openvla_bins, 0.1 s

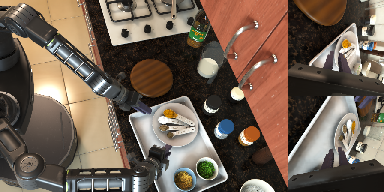R 94 216 1219, 43 -20 88, 12 -95 -28, 16. L 10 62 1287, 63 43 64, 71 0 -70, 17. Camera 1242, 9 -43 -90

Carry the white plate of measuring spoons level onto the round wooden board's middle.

128 128 129 127 128 127 38 128 128 128 128 128 128 39
